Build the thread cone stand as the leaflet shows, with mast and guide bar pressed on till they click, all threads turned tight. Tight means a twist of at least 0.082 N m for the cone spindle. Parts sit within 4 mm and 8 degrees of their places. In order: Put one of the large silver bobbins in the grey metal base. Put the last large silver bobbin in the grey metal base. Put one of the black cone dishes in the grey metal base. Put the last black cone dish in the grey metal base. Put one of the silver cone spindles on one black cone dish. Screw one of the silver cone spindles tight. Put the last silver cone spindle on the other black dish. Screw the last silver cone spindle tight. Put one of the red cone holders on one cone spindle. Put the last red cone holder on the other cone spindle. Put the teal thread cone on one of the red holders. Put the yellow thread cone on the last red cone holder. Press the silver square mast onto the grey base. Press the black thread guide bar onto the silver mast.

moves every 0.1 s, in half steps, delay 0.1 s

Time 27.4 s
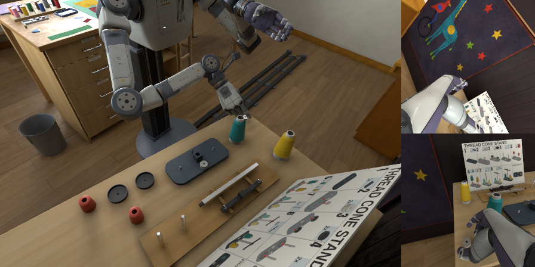C547 R547644413564576510515500401033t515513625i516580626m506544574r490540566l479539559e442622392 L556568426496502400403478504096t515512623i521394624m504394625r487393622l472396602e562623521

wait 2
R500512500t500505500i500495500
R498524500e496502501
R498534500500500502500t500505500i500495500
R498534500t500504500i500495500
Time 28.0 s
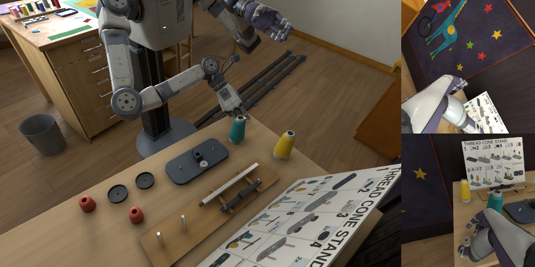C547 R546647413564576510515500401027t515517625i516575626m506544574r490540566l479539559e441622392 L556568426496502400403478504096t515512623i521394624m504394625r487393622l472396602e562623521

R500530502t499504500i499495500
R500522500t499504500i499495500
R500512500t500505500i500494500
Rt500505500i500494500
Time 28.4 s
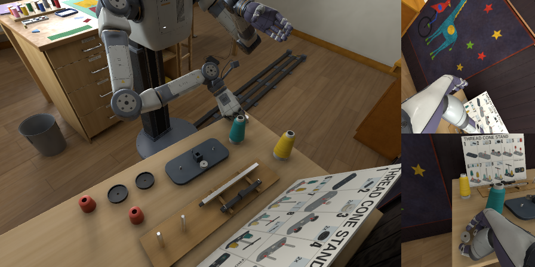C547 R547652413563577510516500401020t515522625i515570626m506544574r490540566l479539559e440624393 L556568426496502400403478504096t515512623i521394624m504394625r487393622l472396602e562623521

Rt499505500i500493500
Rt499506500i500493500
Rt499506499i500493499
Rt499506499i501492499
